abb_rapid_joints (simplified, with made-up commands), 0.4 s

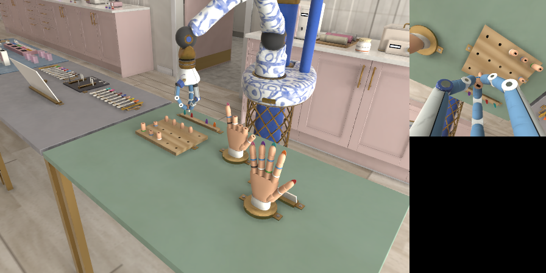R joints 5 41 -33 96 30 52 61, 496 -225 157, 2 4 -100, -36 -93 -4, 11, tips 0 -12 146, 13 7 146, -12 7 146. Torso joints 592. Base. Camera 1477 210 622, -82 -31 -49, -36 93 2
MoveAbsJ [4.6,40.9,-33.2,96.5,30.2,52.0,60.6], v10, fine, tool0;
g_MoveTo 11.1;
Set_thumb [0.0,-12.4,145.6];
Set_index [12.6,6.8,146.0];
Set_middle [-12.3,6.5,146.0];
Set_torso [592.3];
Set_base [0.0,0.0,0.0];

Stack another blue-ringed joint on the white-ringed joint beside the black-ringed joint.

MoveAbsJ [-6.0,32.9,-35.2,98.6,26.8,56.8,71.3], v300, fine, tool0;
g_MoveTo 0.6;
Set_thumb [0.0,2.1,137.7];
Set_index [-8.3,-2.4,133.0];
Set_middle [7.3,-4.0,133.6];
Set_base [0.2,0.0,0.0];
